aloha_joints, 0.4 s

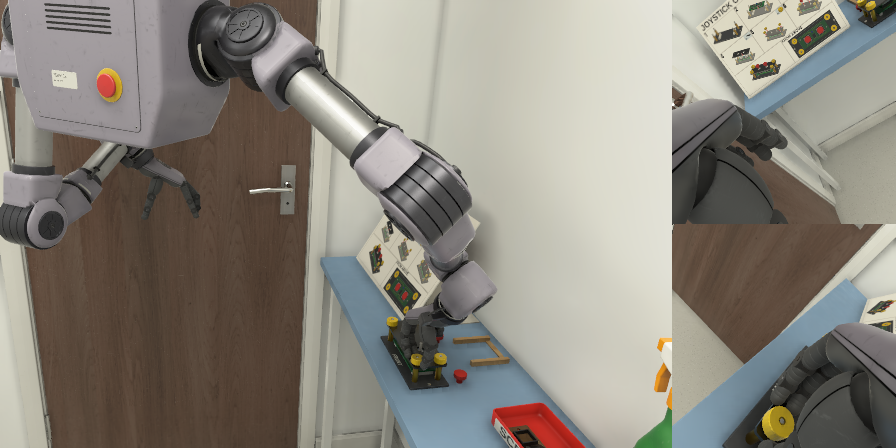R joints -37 59 98 97 -36 -73, 250 -468 865, 0 -1 -100, 64 77 0, 30, tips 15 25 124, 22 69 125, 5 70 125, -11 40 66, -27 38 59. L joints -17 -2 139 25 -94 -39, 320 189 1018, 0 0 -100, -70 72 0, 96, tips 15 12 123, 26 -105 124, 5 -106 125, -16 -106 122, -40 -102 103. Torso joints 615. Base. Camera -721 -684 1484, 87 37 -34, 41 -91 6
[-0.303, -0.029, 2.430, 0.430, -1.646, -0.675, 1.00, 0.015, 0.012, 0.123, 0.026, -0.105, 0.124, 0.005, -0.106, 0.125, -0.016, -0.106, 0.122, -0.040, -0.102, 0.103, -0.642, 1.028, 1.708, 1.687, -0.630, -1.266, 0.31, 0.015, 0.025, 0.124, 0.022, 0.069, 0.125, 0.005, 0.070, 0.125, -0.011, 0.040, 0.066, -0.027, 0.038, 0.059, 0.615, 0.000, 0.000, 0.000]

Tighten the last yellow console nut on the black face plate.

[-0.305, -0.031, 2.430, 0.430, -1.645, -0.676, 1.00, 0.015, 0.012, 0.123, 0.026, -0.105, 0.124, 0.005, -0.106, 0.125, -0.016, -0.106, 0.122, -0.040, -0.102, 0.103, -0.383, 0.927, 1.550, 1.637, -1.192, -1.731, 0.31, 0.015, 0.025, 0.124, 0.023, 0.069, 0.125, 0.005, 0.070, 0.125, -0.011, 0.040, 0.066, -0.027, 0.038, 0.059, 0.615, 0.000, 0.000, 0.000]
